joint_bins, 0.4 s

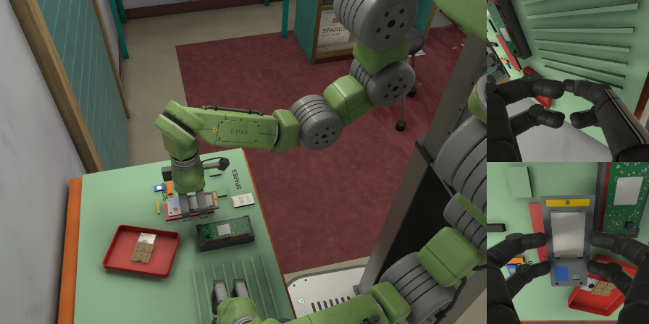R joints -9 -20 67 67 118 149 36, 461 -136 892, 0 -1 -100, -4 100 -1, 43, tips 19 -29 131, 18 30 131, -18 30 131, -18 -29 130. L joints 18 -26 48 93 97 -140 -43, 430 141 911, 19 -61 -77, 16 79 -59, 0, tips 0 0 147, 18 -11 108, -18 -11 109, -18 11 109. Torso joints 716. Base. Camera 434 463 1664, -11 -67 -73, -98 18 -2

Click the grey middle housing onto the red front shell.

90 98 130 160 118 140 155 57 128 128 128 128 128 128 128 128 128 128 128 128 128 128 128 128 128 128 128 1 128 128 128 128 128 128 128 128 128 128 128 128 128 128 128 128
